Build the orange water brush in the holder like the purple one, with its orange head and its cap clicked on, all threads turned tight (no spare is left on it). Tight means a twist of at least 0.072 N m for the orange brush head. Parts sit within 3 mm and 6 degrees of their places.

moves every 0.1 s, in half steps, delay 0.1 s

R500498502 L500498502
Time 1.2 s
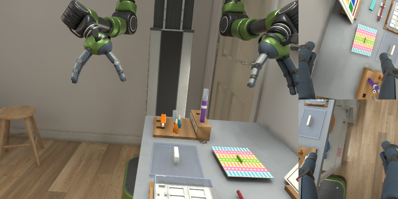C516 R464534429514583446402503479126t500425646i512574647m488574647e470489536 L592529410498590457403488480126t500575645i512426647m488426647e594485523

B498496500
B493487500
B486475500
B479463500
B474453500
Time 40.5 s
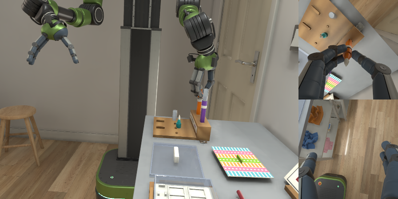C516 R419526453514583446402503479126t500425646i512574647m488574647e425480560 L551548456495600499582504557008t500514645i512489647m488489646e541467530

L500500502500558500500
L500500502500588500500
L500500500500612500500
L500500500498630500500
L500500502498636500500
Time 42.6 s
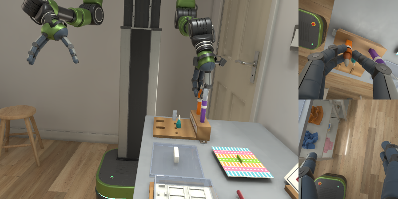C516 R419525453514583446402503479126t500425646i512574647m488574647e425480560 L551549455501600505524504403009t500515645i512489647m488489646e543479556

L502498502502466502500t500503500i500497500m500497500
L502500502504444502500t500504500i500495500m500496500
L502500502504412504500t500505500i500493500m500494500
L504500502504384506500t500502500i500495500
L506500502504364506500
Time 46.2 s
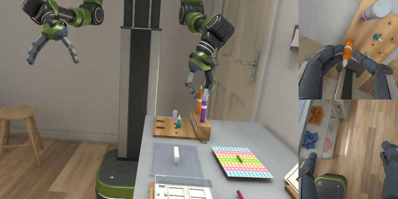C516 R419525453514583446402503479126t500425646i512574647m488574647e425480560 L550549455509599504407510466015t500517645i512484647m488484646e548475543

L500498502500504500500t500496500i500505500m500504500
L500498502500506500500t500496500i500505500m500504500
L500498502500508500500t500499500i500501500m500501500
L500498502500516500500t500496498i500503498m500502499
L500500502500526500500t500493497i500505497m500505498
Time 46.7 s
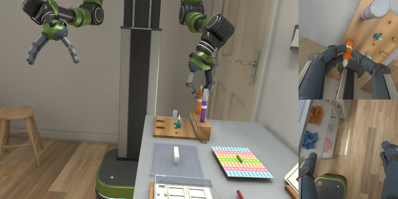C516 R419525453514583446402503479126t500425646i512574647m488574647e425480560 L551549455510599503406511469010t500514646i512488647m488487647e548474543

L500500504500548500500t500491496i500507497m500506497
L500498504500572500500t500492497
L500498504500598500500m500506498
L500498506500620500500
L502498506500634500500
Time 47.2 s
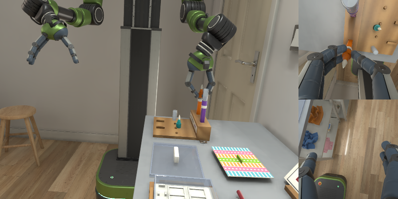C516 R419525453514583446402503479126t500425646i512574647m488574647e425480560 L551549456511599499401511510007t500513645i512489646m488487646e549472539

L502498506502640500500
L502498506502642502500
L502498506502642502500
L502498506502642500500
L504498506502642500500
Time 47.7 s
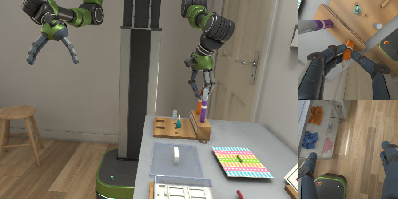C516 R419526453514583446402503479126t500425646i512574647m488574647e425480560 L551549456506599490450512586007t500513645i512489646m488487646e548467530

L504498504502642500500
L504498502502642500500
L504498502502642498500
L502498502502644498500
L502498500502644498500
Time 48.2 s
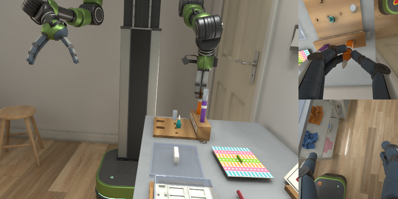C516 R419525453514583446402503479126t500425646i512574647m488574647e425480560 L552549456495599490542511590007t500513645i512489646m488487646e545466528

L502498500502644498500
L502498500500644498500
L502498500500644498500
L502498498500644498500
L502498498500642498500
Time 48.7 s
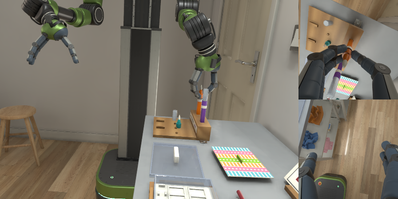C516 R419525453514583446402503479126t500425646i512574647m488574647e425480560 L552549456489599498598511516007t500513645i512489646m488488646e542472537

L502498498500642498500
L500498500500642500500
L500500500498642500500
L500500500498638500500
L500498500496618500500
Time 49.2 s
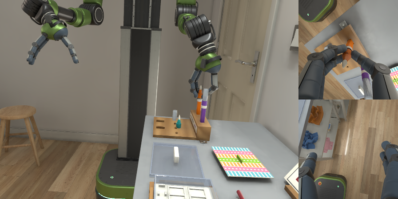C516 R419525453514583446402503479126t500425646i512574647m488574647e425480560 L551550455492599509570512429007t500513645i512489646m488488646e543476547

L500498500496590498500
L502498500496556498500
hold
hold
hold
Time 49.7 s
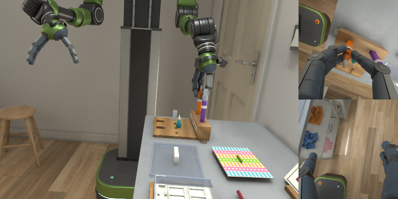C516 R419525453514583446402503479126t500425646i512574647m488574647e425480560 L551550455498599510527510404007t500513645i512489646m488488646e544478552

L500498502
hold
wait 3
L498498502
hold
hold
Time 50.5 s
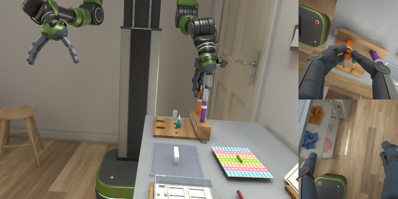C516 R419525453514583446402503479126t500425646i512574647m488574647e425480560 L551550455498600510527510404007t500513645i512489646m488488646e544478552

hold
Lt500495498i500504499m500505498
L500498502500498500500t500498499i500501499m500502499
L500498502500492500500t500501500i500499500m500499500
L502498502500484500500t500502500i500498500m500498500
L502498502500466500500t500503500i500497500m500497500
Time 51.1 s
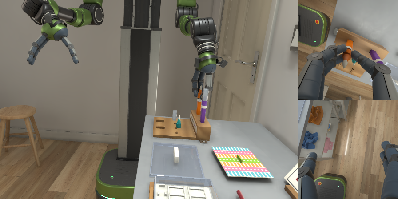C516 R419525453514583446402503479126t500425646i512574647m488574647e425480560 L551549455498599510528510404009t500514645i512488646m488487646e544478552

L502498502500444500500t500504500i500496500m500496500
L502498504500412500500t500504500i500494500m500495500
L502498504500386500500m500497500
L504498504500366500500t500502500i500497500
L504498504498358500500
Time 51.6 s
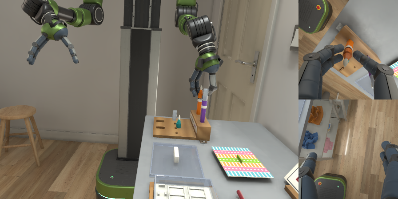C516 R419525453514583446402503479126t500425646i512574647m488574647e425480560 L551550455493599509564511424019t500519645i512482646m488482646e543477549

L504498504498354498500
L502498504500352498500
L502498504500352498500
L502496504500352498500
L502496506502354498500
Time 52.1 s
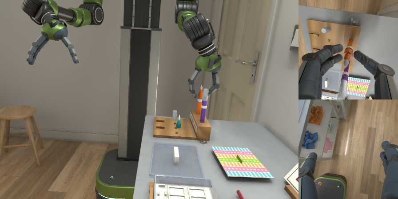C516 R419525453514583446402503479126t500425646i512574647m488574647e425480560 L551550456489599499599511510021t500520645i512481646m488481647e542473539

L500496506502354498500
L500498506502354500500
L498498506502354500500
L498498504502352500500
L498498504502352500500
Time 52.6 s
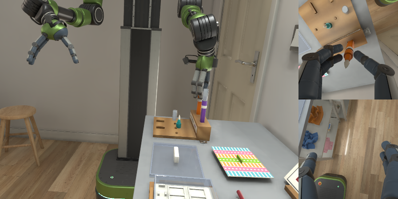C516 R419526453514583446402503479126t500425646i512574647m488574647e425480560 L551550456495599490546511588021t500520645i512481646m488481647e544467529

L498496504502352500500
L498498504500354500500
L498496502500354500500
L498498502500354502500
L496496502500352502500
